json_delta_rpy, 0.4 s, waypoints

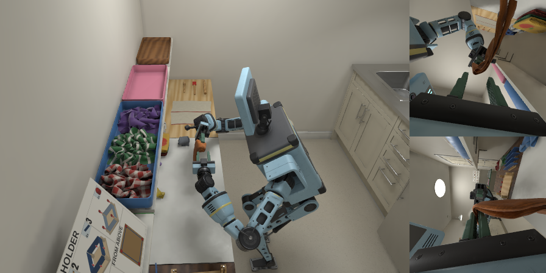R 454 -29 302, 0 100 5, 31 4 -95, 6. L 454 71 303, -1 -100 1, 100 -1 -1, 43. Base. Camera 518 1239 1348, -5 -78 -62, -100 5 2

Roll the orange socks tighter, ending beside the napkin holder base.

{"right": {"position": {"x": -0.2, "y": -0.7, "z": 0.7}, "rotation": {"roll": -0.4, "pitch": -15.4, "yaw": -0.3}}, "left": {"position": {"x": 0.7, "y": 2.4, "z": 1.3}, "rotation": {"roll": 0.0, "pitch": 0.0, "yaw": 0.5}, "grip": 0.44}, "base": {"forward": -0.1, "left": 0.1, "turn_left": 0.0}}
